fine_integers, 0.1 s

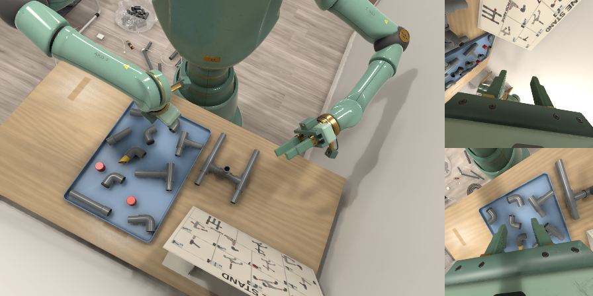R 418 -134 181, -23 5 -97, 60 80 -10, 50. L 534 195 251, 55 -83 -13, 44 16 88, 50. Base. Camera 802 -47 921, -37 11 -92, -3 99 12
41779,-13355,18055,-9338,-27516,404,5008,53402,19497,25051,14652,8600,850,5004,0,0,0

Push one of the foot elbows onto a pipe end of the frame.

41415,-14458,16707,-10197,-27131,-339,5008,49355,18911,24172,17318,6425,-567,5004,2,2,-1
